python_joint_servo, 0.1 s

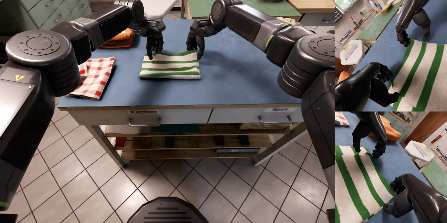R joints 97 13 -98 36 102 -52 -9, 728 -119 888, -4 -3 -100, 86 50 -5, 41, tips 15 19 125, 21 75 125, 4 75 125, -12 76 122, -27 78 109. L joints 98 4 -104 29 107 -51 -7, 729 55 888, -4 2 -100, -87 50 5, 42, tips 15 -18 124, 21 -75 125, 4 -76 125, -13 -76 122, -28 -78 110. Torso joints 229. Base. Head 0 49. Camera 123 -1 1306, 58 0 -82, 0 -100 0
right.servo_j([1.693, 0.230, -1.717, 0.635, 1.783, -0.904, -0.160])
right.gripper.move(0.041)
right.move_thumb(0.015, 0.019, 0.125)
right.move_index(0.021, 0.075, 0.125)
right.move_middle(0.004, 0.075, 0.125)
right.move_ring(-0.012, 0.076, 0.122)
right.move_little(-0.027, 0.078, 0.109)
left.servo_j([1.708, 0.063, -1.821, 0.510, 1.870, -0.882, -0.115])
left.gripper.move(0.042)
left.move_thumb(0.015, -0.018, 0.124)
left.move_index(0.021, -0.075, 0.125)
left.move_middle(0.004, -0.076, 0.125)
left.move_ring(-0.013, -0.076, 0.122)
left.move_little(-0.028, -0.078, 0.110)
torso.move(0.229)
base.move(0.000, 0.000, 0.000)
head.move(-0.001, 0.848)

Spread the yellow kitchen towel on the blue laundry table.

right.servo_j([1.688, 0.226, -1.705, 0.615, 1.789, -0.901, -0.180])
right.gripper.move(0.047)
right.move_thumb(0.015, 0.017, 0.125)
right.move_index(0.021, 0.077, 0.125)
right.move_middle(0.004, 0.077, 0.125)
right.move_ring(-0.012, 0.078, 0.122)
right.move_little(-0.027, 0.080, 0.109)
left.servo_j([1.703, 0.061, -1.811, 0.495, 1.874, -0.876, -0.129])
left.gripper.move(0.048)
left.move_thumb(0.015, -0.015, 0.124)
left.move_index(0.021, -0.077, 0.125)
left.move_middle(0.004, -0.078, 0.125)
left.move_ring(-0.013, -0.078, 0.122)
left.move_little(-0.028, -0.080, 0.110)
head.move(-0.001, 0.846)
